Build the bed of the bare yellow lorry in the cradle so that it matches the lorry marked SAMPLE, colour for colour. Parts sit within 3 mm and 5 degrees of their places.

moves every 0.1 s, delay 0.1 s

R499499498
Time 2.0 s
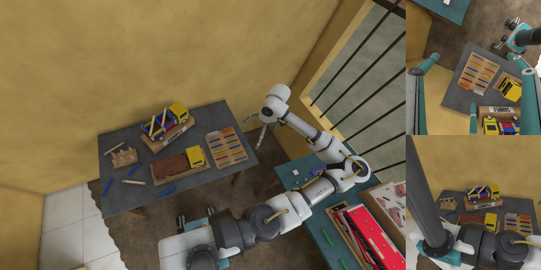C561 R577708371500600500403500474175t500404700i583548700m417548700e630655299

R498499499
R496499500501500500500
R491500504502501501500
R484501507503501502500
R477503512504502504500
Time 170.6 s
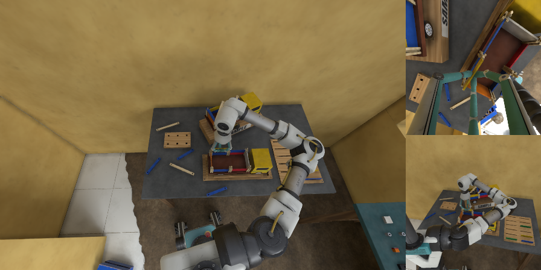C561 R523717349500600502503502400000t500491699i504503699m495504699e605664322

R499506499
R499506498
R499505498
R499504499
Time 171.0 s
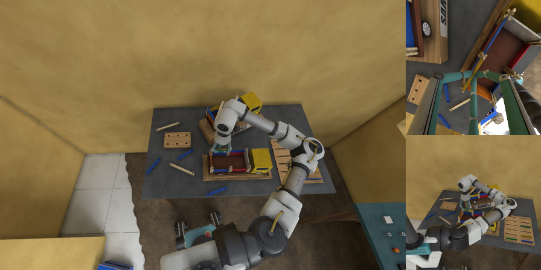C561 R523719348500600502503502400000t500491699i504503699m495504699e606665321

hold
R499500499
hold
hold
R500503499
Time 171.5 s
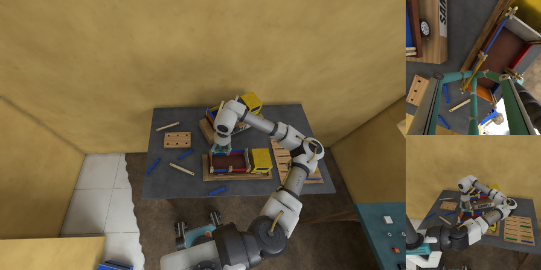C561 R523720348500600502503502400000t500491699i504503699m495504699e606665321

R500507499500499500500t500508498i491494496m509494496e505500496
R500510499t500503499i497498499m503498499
R500509499t500499500i501500500m499500500
Rt500499500i501501500m499501500
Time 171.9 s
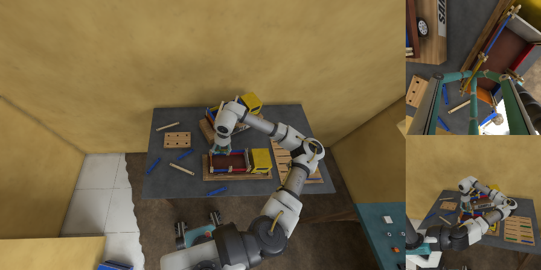C561 R524723349500600502504502400002t500491699i504504699m495504699e606666321

Rt500499500i502501500m498501500
Rt500498500i502501500m498501500
R499499498t500495500i506503500m495503500
Ri506503500m495502500
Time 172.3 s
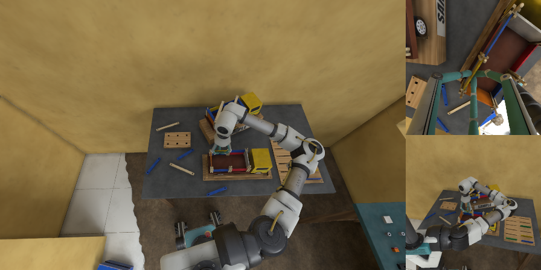C561 R524724349500600502504502400008t500488699i507505699m492505699e607666321

Rt500498500i505502500m496502500
hold
Rm499500500
R499495499i501500500
R499489499
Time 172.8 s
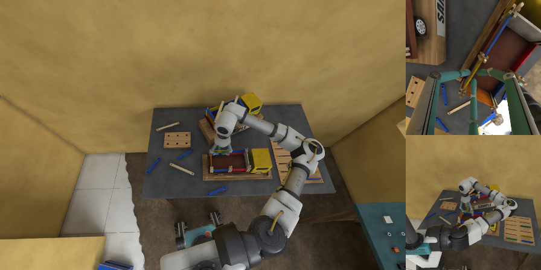C561 R524724349500600502504502400017t500485699i513508699m487508699e607666321

R502478498
R506465497
R519459494t500497500i502501500m497502500
R535461490
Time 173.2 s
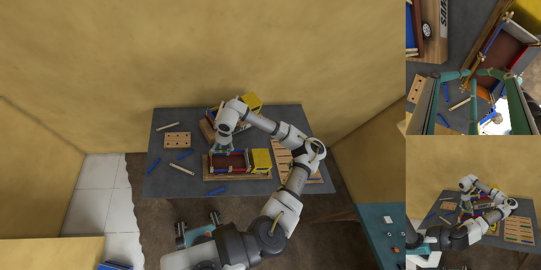C561 R525716348500600502504502400018t500485699i513508699m487507699e607664321

R550470487t500498500m498501500
R560481484i501500500
R564491483
R565499482
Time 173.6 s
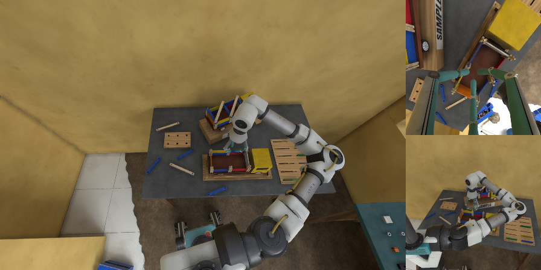C561 R542707345500600502504502400023t500482699i515509699m484509699e618660311

R565504482
R564506483
R564508483499500499500
R564508483
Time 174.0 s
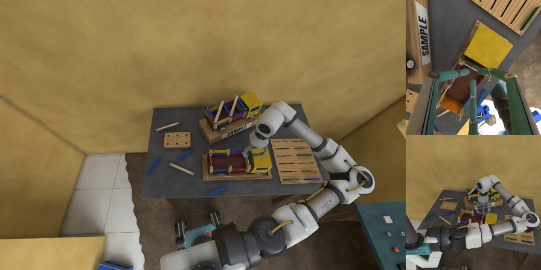C561 R564709339500600502504502400023t500482699i515509699m484509699e632657290

R565509483
R565509483500501500500e518490432
R565509483e512489436
R564509483e508492440
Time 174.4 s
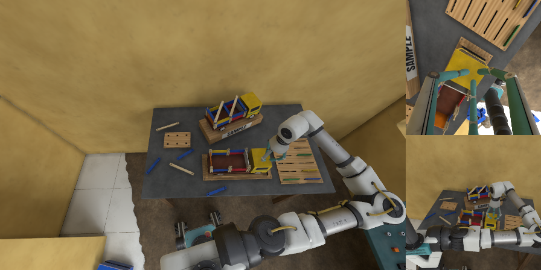C561 R586712334500600501503501400023t500482699i515509699m484509699e641653267

R565510483
R565509483
R565510483
R565510483500500499500e498495462
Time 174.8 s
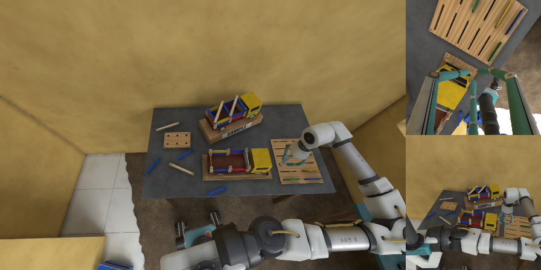C561 R609716328499600501503501400023t500482699i515509699m484509699e643650247

R564511483499500499500e498497468
R564512483e498500473
R563515484
R562520484
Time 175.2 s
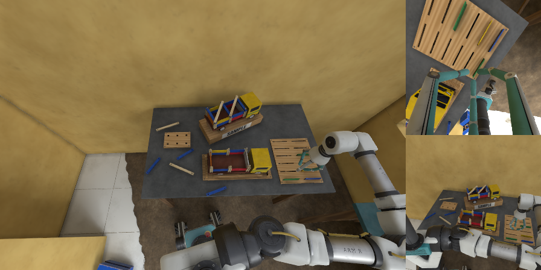C561 R631720324500600500503500400023t500482699i515509699m484509699e642649236

R558526485
R553533486e499505493
R543537488
R530538491
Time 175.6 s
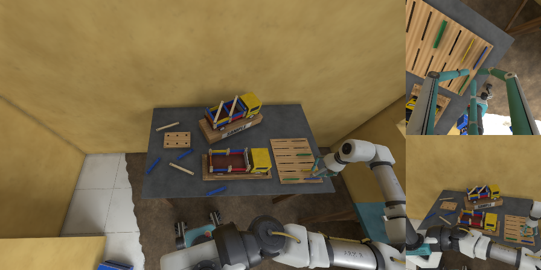C561 R651730319499600500503500400023t500482699i515509699m484509699e641648230

R517532495
R507524497
R501514499
R499506499
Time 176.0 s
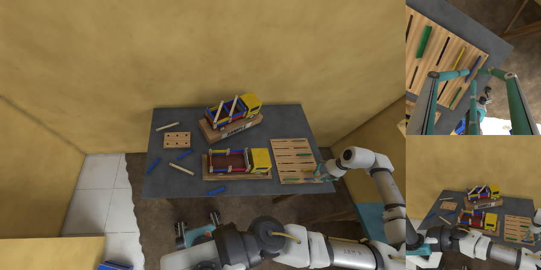C561 R657741317500600500503500400023t500482699i515509699m484509699e641650230

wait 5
R499499500
hold
hold
R499502499
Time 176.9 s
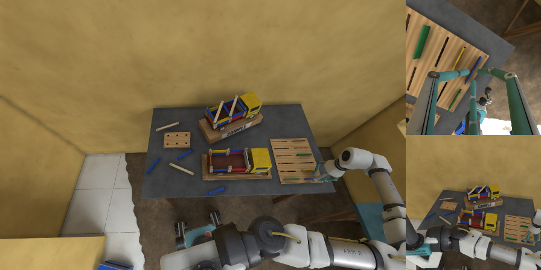C561 R657742317500600500503500400023t500482699i515509699m484509699e641650230

R499506499
R499512499
R499516499t500503500i498499500m502499500e501507506
R499515499t500505500i496498500m504498500e501507505
